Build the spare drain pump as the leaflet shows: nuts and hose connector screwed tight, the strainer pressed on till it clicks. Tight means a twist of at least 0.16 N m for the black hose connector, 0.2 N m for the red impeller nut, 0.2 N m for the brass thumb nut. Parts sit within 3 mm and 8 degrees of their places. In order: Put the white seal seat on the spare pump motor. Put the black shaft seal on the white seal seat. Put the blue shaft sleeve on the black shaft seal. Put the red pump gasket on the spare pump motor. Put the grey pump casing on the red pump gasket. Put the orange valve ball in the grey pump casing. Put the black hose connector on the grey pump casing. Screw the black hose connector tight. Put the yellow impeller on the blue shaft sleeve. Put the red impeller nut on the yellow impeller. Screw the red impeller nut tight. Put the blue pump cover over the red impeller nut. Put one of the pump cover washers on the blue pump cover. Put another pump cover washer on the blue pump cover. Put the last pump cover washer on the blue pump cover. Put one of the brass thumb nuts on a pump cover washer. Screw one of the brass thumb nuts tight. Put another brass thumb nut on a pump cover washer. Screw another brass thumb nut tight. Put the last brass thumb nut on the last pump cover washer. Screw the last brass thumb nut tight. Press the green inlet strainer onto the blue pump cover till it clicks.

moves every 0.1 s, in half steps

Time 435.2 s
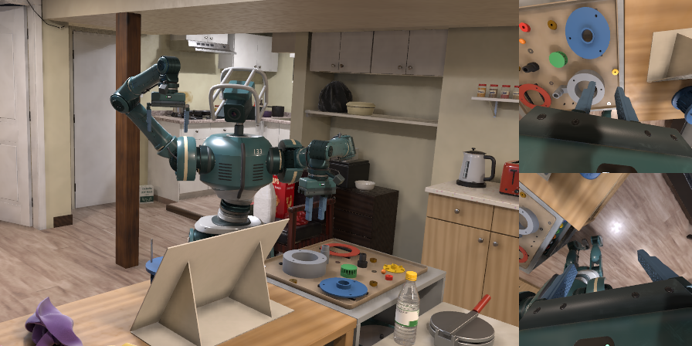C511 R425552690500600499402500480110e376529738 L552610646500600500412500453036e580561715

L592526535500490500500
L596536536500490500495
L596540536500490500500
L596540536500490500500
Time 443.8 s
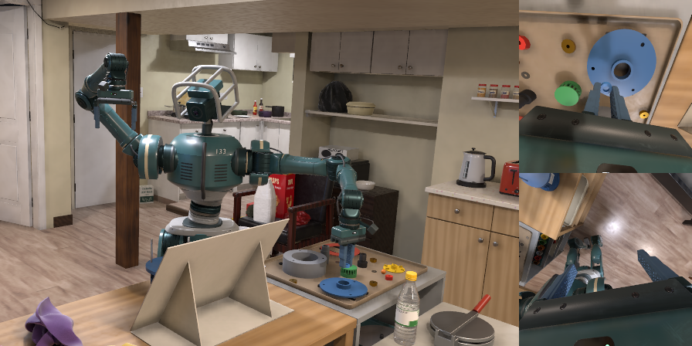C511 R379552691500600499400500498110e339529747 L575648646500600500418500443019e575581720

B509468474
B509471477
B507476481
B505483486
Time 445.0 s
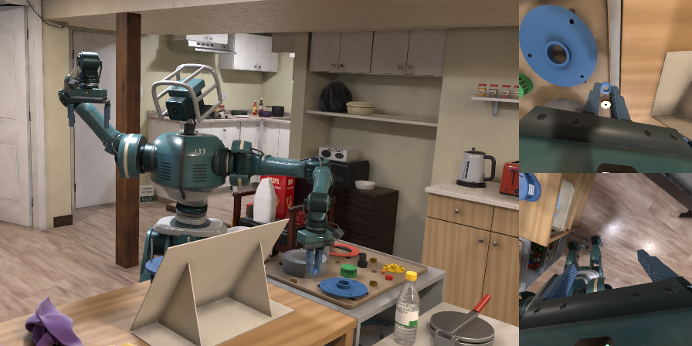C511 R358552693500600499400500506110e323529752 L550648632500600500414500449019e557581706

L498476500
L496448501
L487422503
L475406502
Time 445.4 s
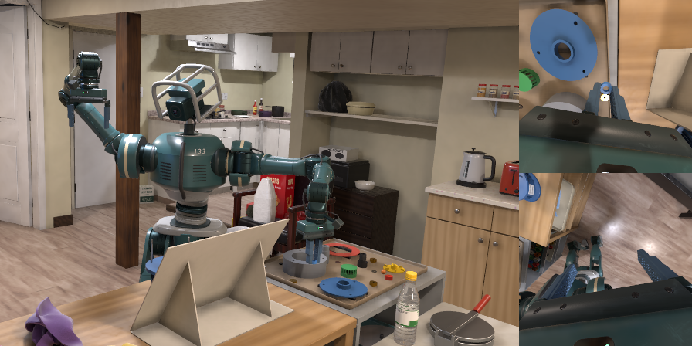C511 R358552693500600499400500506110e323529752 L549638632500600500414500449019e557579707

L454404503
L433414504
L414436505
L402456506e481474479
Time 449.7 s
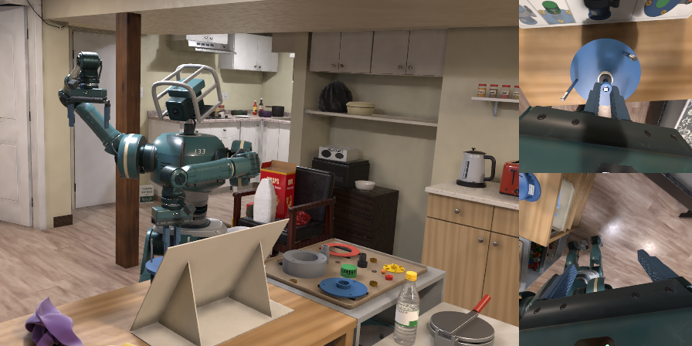C511 R358552693500600499400500506110e323529752 L443631614500600500414500449019e493574670

L500510500
L500510500
L500512500
L500512500
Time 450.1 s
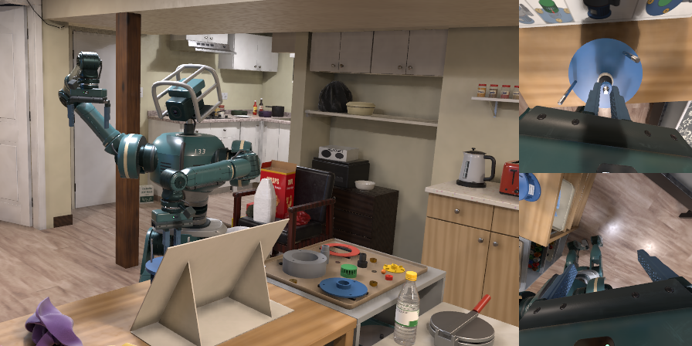C511 R358552693500600499400500506110e323529752 L443633614500600500414500449019e493575670

L500510500
L500510500
L500512500
L500512500
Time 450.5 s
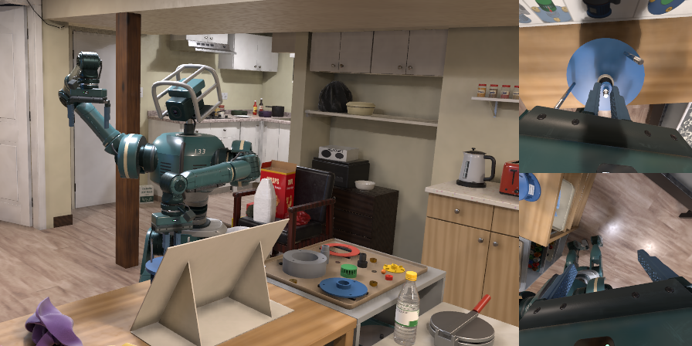C511 R358552693500600499400500506110e323529752 L443636614500600499414500449019e493576670

L500508500
L500504500
hold
L500502500502500500500
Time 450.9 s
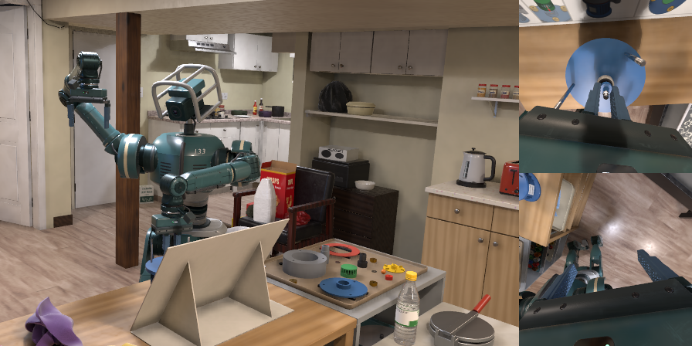C511 R358552693500600499400500506110e323529752 L443637614500600499414500449019e493577670

hold
hold
hold
L500502500500500500515
L500502500500500500511
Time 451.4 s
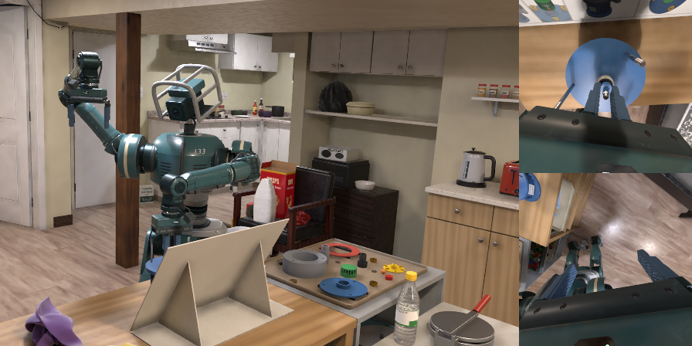C511 R358552693500600499400500506110e323529752 L443637614500600500414500449023e493577670

hold
hold
L502486500
L502462500
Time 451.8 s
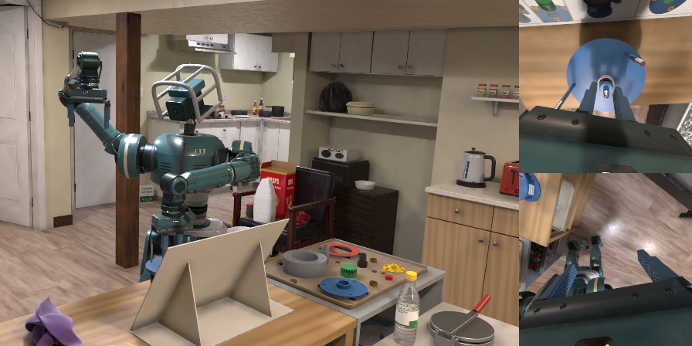C511 R358552693500600499400500506110e323529752 L443635614500600500414500449030e493576670

L509436506
L521416516
L540414529500502500500
L563428545500506500500
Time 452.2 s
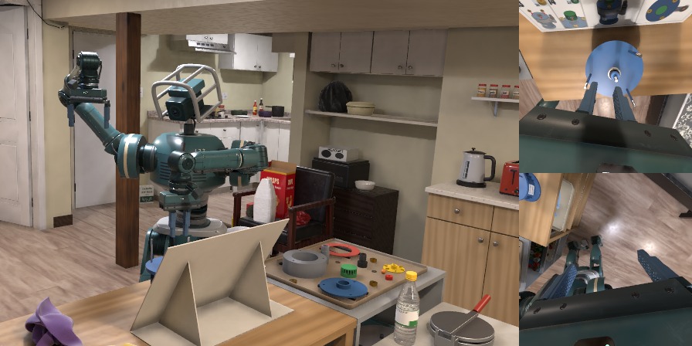C511 R358552693500600499400500506110e323529752 L450618619500600500413500450030e500568672

L579450555500512500500
L588472561500518500500
L591490564502522499515
L591502564502522499500e601496550
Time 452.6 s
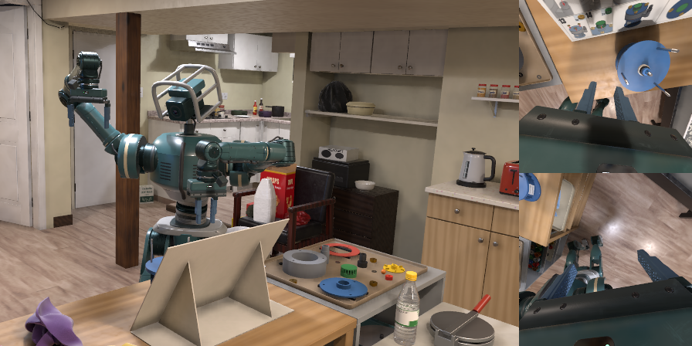C511 R358552693500600499400500506110e323529752 L468613632500600499407500462037e522564679

L591512564502522500500
L591520564502520500500
L591524564502518500500
L591524564500516498500
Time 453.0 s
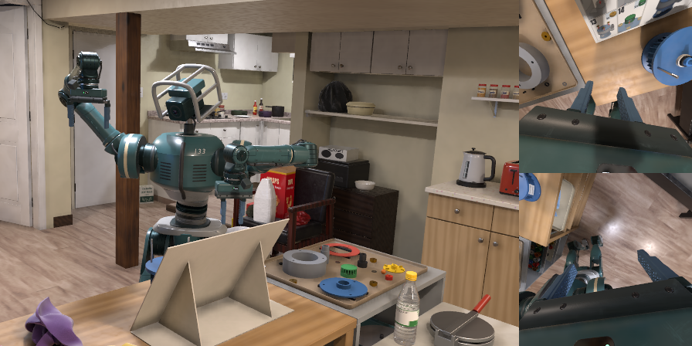C511 R358552693500600499400500506110e323529752 L488617645499600500403499476045e542566692

L589526564500516498500
L589526564500516500500
L589526564502518500500
L590524562502518499500
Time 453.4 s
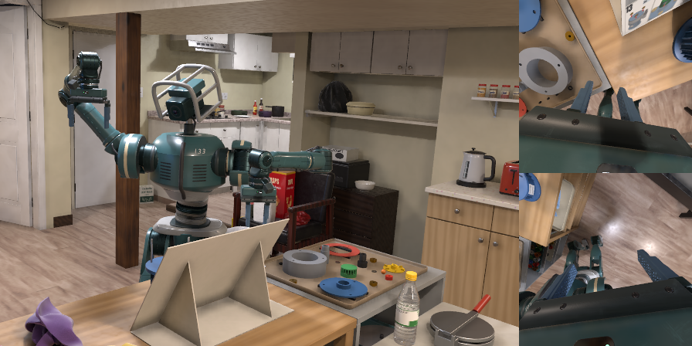C511 R358552693500600499400500506110e323529752 L507622659499600500401499488045e558573710

L590524562502516499500
L590524562500516500500
L589524564500516500500
L590524562500516498500
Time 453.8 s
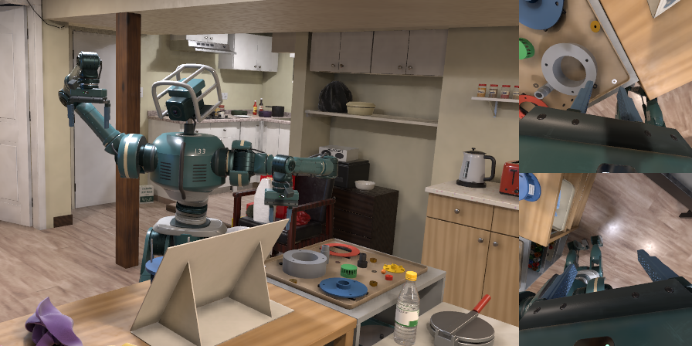C511 R358552693500600499400500506110e323529752 L526627673499600500400499500045e567582732

L590524562500516498500
L588524561500516498500e502540599
L590524562500516498500e495544596
L590524562500516500500
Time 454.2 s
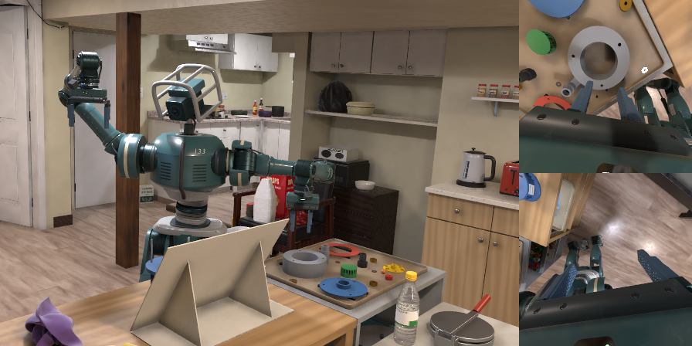C511 R358552693500600499400500506110e323529752 L545633686500600500401500512045e568591754

L590524562500516500500
L588524561500518498500
L590524562500518498500e478504573
L590524562500516498500e477498566
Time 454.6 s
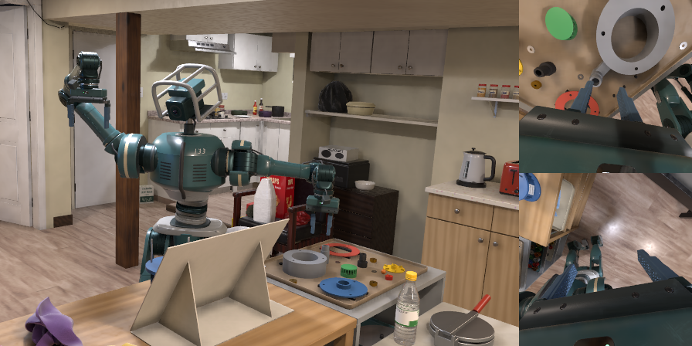C511 R358552693500600499400500506110e323529752 L565638700499600500403499525045e564596772

L590524562500516498500e477502558
L590524562500518498500e478508546
L592524562500518498500e481508536
L590526560500518498500e485502527
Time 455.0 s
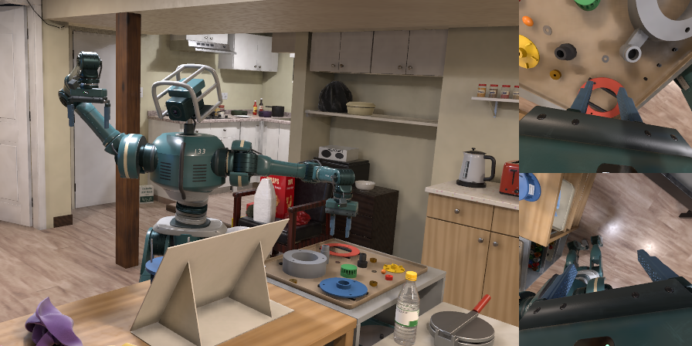C511 R358552693500600499400500506110e323529752 L584643713500600500407500537045e559597782

L586530559500518498500e489500520
L577532554500516500500e493500513
L563536545500512500500e494506509
L543540527500506498500e498508501
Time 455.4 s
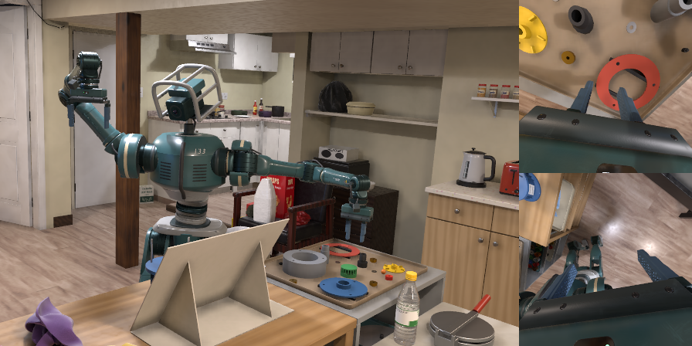C511 R358552693500600499400500506110e323529752 L599651724499600500411499546045e557597786

L521542514
L507540504
L500532500
L499522498
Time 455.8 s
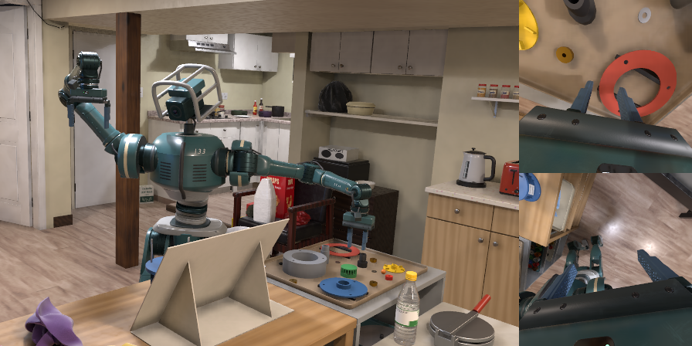C511 R358552693500600499400500506110e323529752 L601659725500600501411500546045e557598786

L500514500
L500506500
hold
hold
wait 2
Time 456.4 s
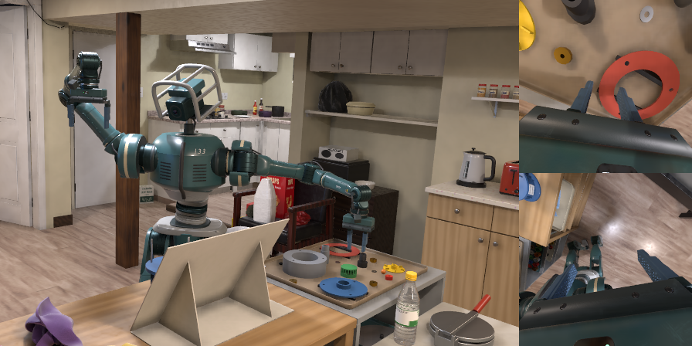C511 R358552693500600499400500506110e323529752 L601660725500600500411500546045e557599786

L496508499500502500500
L492514498500504500500
L494516499
L496512499e498510500
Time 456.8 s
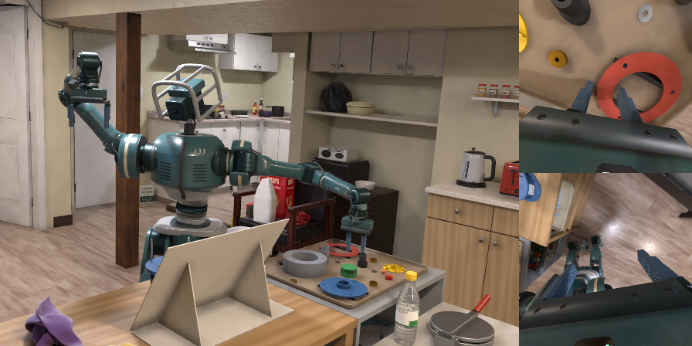C511 R358552693500600499400500506110e323529752 L600662725500600500412500548045e557599786

L500508500
L500502500
hold
L500500500500500500476
L500500500
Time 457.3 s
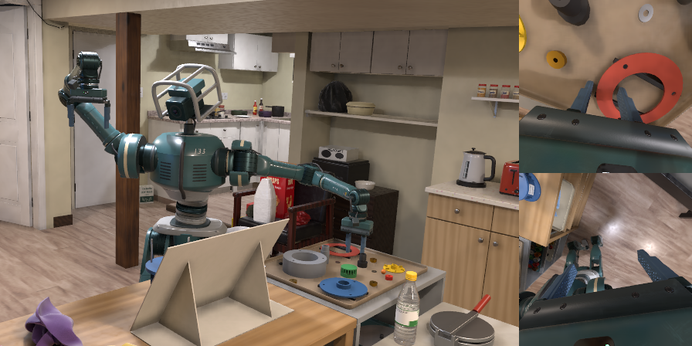C511 R358552693500600499400500506110e323529752 L600663725500600500412500548045e557600786

hold
hold
hold
hold
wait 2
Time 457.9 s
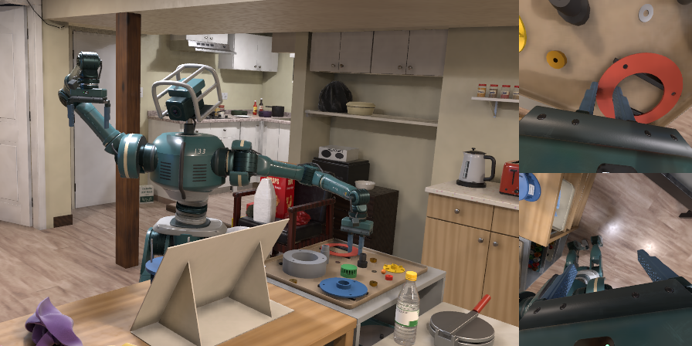C511 R358552693500600499400500506110e323529752 L600663725500600500412500548029e557600786

L497476497
L489450493
L472432479e502490500
L453426464e506492493
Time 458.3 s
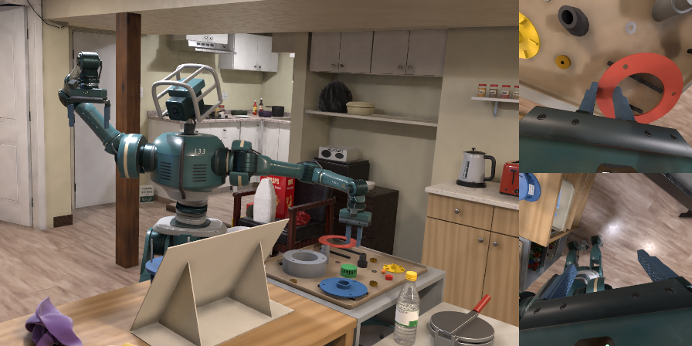C511 R358552693500600499400500506110e323529752 L595652721500600500412500548029e557598786

L438432450e510492486
L428446441e516488475
L421458435500502502500e518494468
L418466434
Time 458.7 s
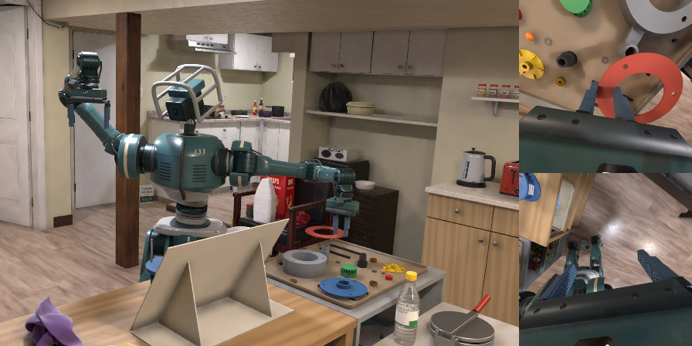C511 R358552693500600499400500506110e323529752 L580641709500600500412500548029e560596781

L416472432500500502500
L416478432
L416478432e524486436
L416478432e522488427
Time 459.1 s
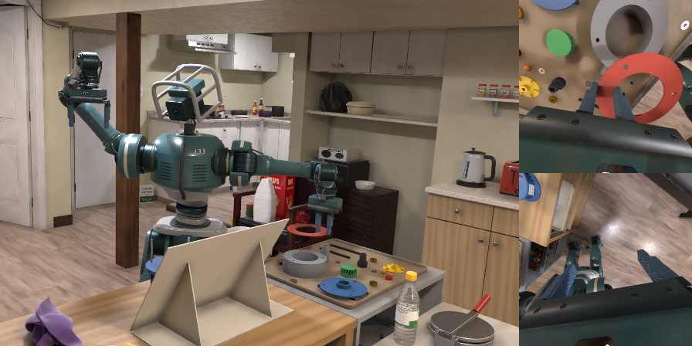C511 R358552693500600499400500506110e323529752 L562636694500600500412500548029e565593769

L414478431500500502500e520486420
L414478431
L416478432
L414478431
